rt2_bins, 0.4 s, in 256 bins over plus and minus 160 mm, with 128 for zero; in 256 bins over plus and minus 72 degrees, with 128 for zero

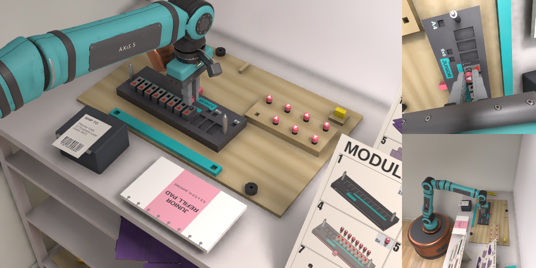R 776 -136 910, 0 0 -100, -100 8 0, 14. Camera -62 -721 1820, 59 39 -71, 55 -84 -1

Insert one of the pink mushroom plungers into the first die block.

0 128 128 117 128 128 128 234
